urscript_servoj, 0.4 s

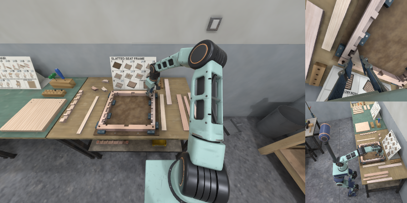R joints 13 53 37 85 -33 39 -12, 640 162 72, 19 18 -96, -70 71 0, 30. Torso joints 355. Base. Head 0 49. Camera -2 135 688, 66 0 -75, 0 -100 0
servoj([0.2207, 0.9232, 0.6488, 1.4920, -0.5735, 0.6816, -0.2071])
rq_move(200)
set_torso([0.355])
set_base([0.000, 0.000, 0.0000])
set_head([-0.0006, 0.8514])

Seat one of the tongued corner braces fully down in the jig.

servoj([0.2189, 0.9207, 0.6451, 1.4993, -0.5761, 0.6740, -0.2033])
rq_move(181)
set_base([0.000, 0.000, 0.0001])
set_head([-0.0014, 0.8490])
